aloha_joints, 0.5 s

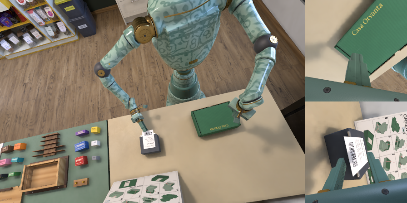R joints 12 73 -72 89 -79 -51 94, 396 -453 89, 95 15 -28, 30 -6 95, 41. L joints 73 10 -76 61 103 -105 16, 541 56 198, 1 -4 -100, -92 -39 1, 0. Torso joints 485. Base. Camera 691 -310 1061, -43 -3 -90, 33 93 -19
[1.271, 0.168, -1.334, 1.066, 1.797, -1.839, 0.271, 0.00, 0.218, 1.268, -1.258, 1.546, -1.379, -0.889, 1.645, 0.38, 0.485, 0.000, 0.000, 0.000]

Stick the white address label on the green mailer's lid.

[1.271, 0.168, -1.334, 1.066, 1.797, -1.839, 0.271, 0.00, 0.217, 1.265, -1.257, 1.547, -1.373, -0.888, 1.639, 0.04, 0.484, 0.000, 0.000, 0.000]
